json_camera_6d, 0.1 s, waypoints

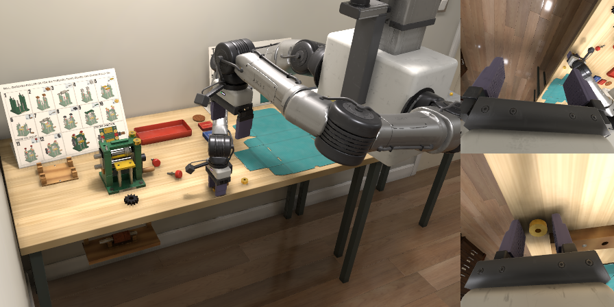R -46 120 1708, -6 84 55, -45 -51 73, 44. L 0 -74 1188, -7 84 54, -57 -48 67, 94. Base. Camera 1043, 7 -84 -54
{"right": {"position": [-0.046, 0.120, 1.708], "rotation": [-0.891, 0.201, -0.408, -0.451, -0.512, 0.732], "gripper": 0.044}, "left": {"position": [0.000, -0.074, 1.188], "rotation": [-0.816, 0.265, -0.514, -0.574, -0.476, 0.667], "gripper": 0.094}, "base": [0.000, 0.000, 0.000]}

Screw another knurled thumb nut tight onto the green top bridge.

{"right": {"position": [-0.046, 0.119, 1.708], "rotation": [-0.891, 0.200, -0.408, -0.450, -0.511, 0.732], "gripper": 0.015}, "left": {"position": [0.000, -0.074, 1.189], "rotation": [-0.816, 0.265, -0.514, -0.574, -0.476, 0.666], "gripper": 0.094}, "base": [0.000, 0.000, 0.000]}
